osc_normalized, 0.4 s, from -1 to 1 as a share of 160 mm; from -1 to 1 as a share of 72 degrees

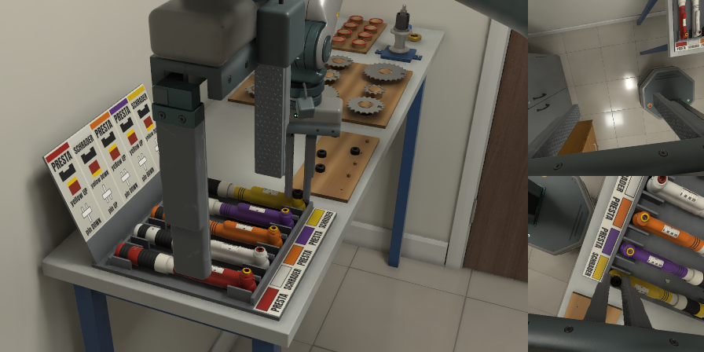R 496 -43 908, 0 0 -100, 97 25 0, 19. L 360 500 1252, 0 0 -100, 0 -100 0, 128. Base. Camera 179 886 1542, 32 -79 -53, -92 -38 1

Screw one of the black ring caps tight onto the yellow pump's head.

[0.000, 0.002, 0.000, 0.000, 0.000, 0.000, 0.78, 0.000, 0.000, 0.000, 0.000, 0.000, 0.000, -1.00, 0.000, 0.000, 0.000]
